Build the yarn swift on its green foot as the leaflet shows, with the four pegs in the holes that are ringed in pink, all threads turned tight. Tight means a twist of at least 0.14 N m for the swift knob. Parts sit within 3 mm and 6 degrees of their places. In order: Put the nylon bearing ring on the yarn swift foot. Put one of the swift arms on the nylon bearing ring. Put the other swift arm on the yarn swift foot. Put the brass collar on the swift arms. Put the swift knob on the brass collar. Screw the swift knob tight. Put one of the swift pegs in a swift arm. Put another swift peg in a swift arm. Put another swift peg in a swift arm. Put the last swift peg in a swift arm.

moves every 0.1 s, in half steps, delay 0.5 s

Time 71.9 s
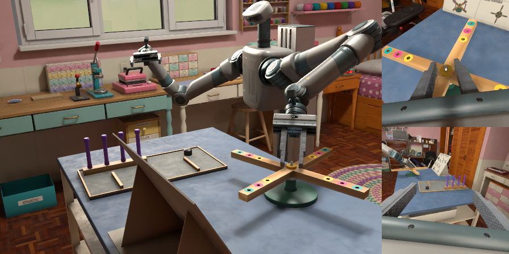C517 R441562739509510401401505491128e482623823 L568610508476557422404500529040e651529592

L504454538502500500506
L481444556508494498500e486454518
L449452567517488496500e451456496
L415472569525482494500e417474466
L393492573531478492500
L386504579533474494500
L386508585534474495500
L392510587534474495500
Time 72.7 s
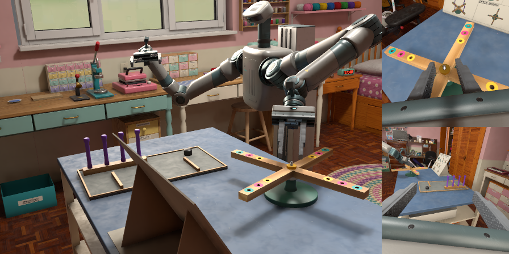C517 R442562740509510401401505491128e482624823 L566602515478560423404500527046e650522595

L401510587532476498500
L407512588531478500500
L413514586529478501500
L416514590530478503500
L413516597532478502500
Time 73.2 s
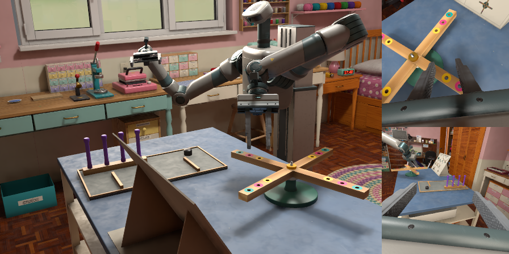C517 R441562739509510401401505491128e482623823 L543602531494577436400500509046e628524582

L408520608534476506500
L406524617534476506500
L408528623535474508500
L412528626535474509500
L415530627534474512500
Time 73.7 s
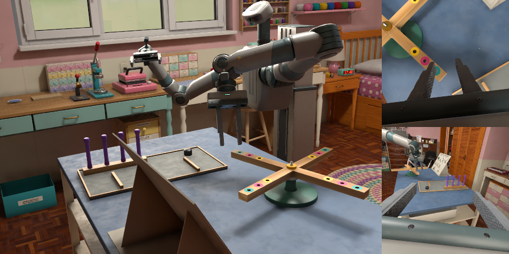C517 R441562739509510401401505491128e482623823 L525606548504589454400501492046e605528576

L420532630534476512500
L424534631532476512500
L428538632533476514500
L438538621528478513500
L459526583519484512500
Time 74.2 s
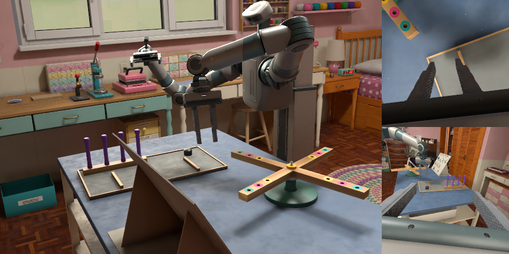C517 R441562739509510401401506491128e482623823 L507612572507597477403501474046e584522580

hold
L493502514
hold
hold
hold
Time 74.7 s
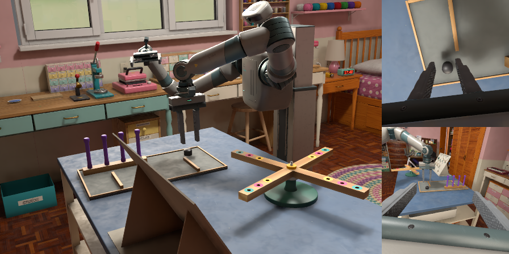C517 R441562739509510401401506491128e482623823 L493620597502600498409501459046e570523582

hold
hold
hold
L500498500
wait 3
L502520501
L505540503
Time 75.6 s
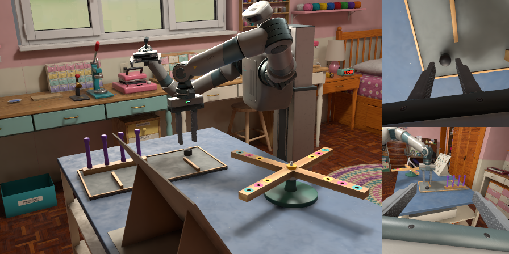C517 R441562739509510401401505491128e482623823 L492620599500600500409500458046e570523582

L505554503
L503550503
L502540501
L502526501
L502514501
hold
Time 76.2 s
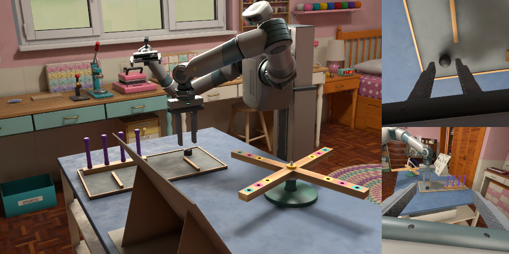C517 R441562739509510401401505491128e482623823 L492624599500600500409500458046e569525581

hold
hold
L500498502500500500460
L500498502500500500460
L500498502500500500468
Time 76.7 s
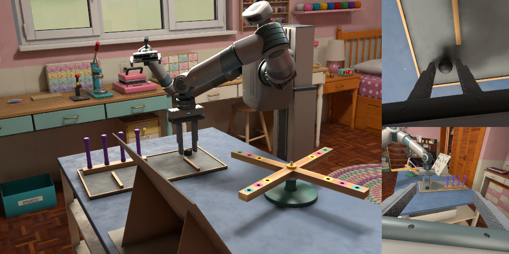C517 R441562739509510401401505491128e482623823 L492631599500600500409500458046e567527581

hold
hold
hold
L507470488500496500500
L513444472500488500500
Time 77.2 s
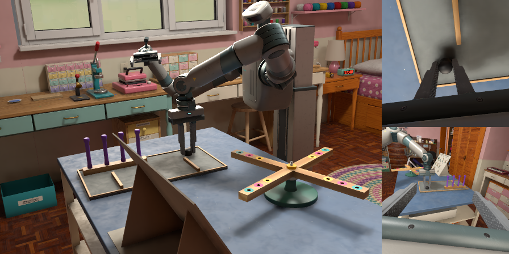C517 R441562739509510401401505491128e482623823 L492631599500600500409500458031e567527581

L526430440500476500500
L540436413500462500500
L547446393500454500500
L554454387500450498500
L556458387500450498500
L560460390498450499500
L563462391498450499500e555510490
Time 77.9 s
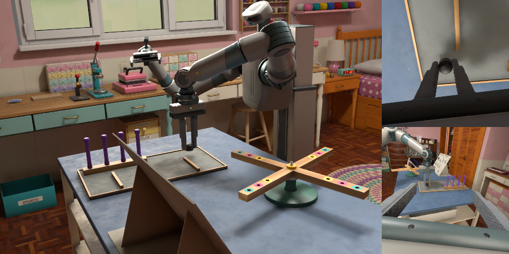C517 R441562739510510401401505491128e482624823 L495622591500600500414500448031e575526579

L566464394498450499500
L568466396500448498500
L571468399498448499500
L576470400498448499500
L579472404498450499500
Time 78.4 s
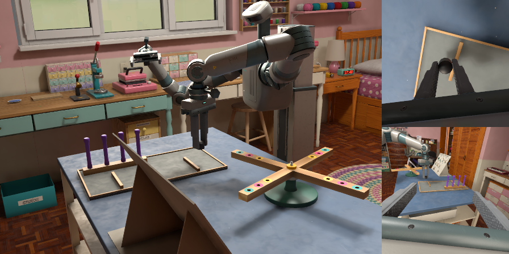C517 R441562739509510401401505491128e482624823 L506614568499600501437500422031e590530575

L583474406500450498500
L586476408500450498500
L589478411498448499500e537512499
L591480413498448499500
L594482416497448497500
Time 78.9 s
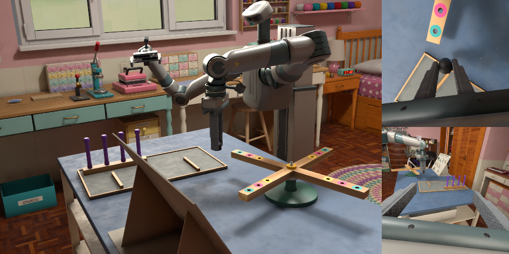C517 R441562739509510401401505491128e482623823 L520608547499600501469500405031e602534573

L597482417500450498500
L601486420500450498500
L604488422498450499500
L607494425497448497500e528502505
L604496432497450497500e522498505
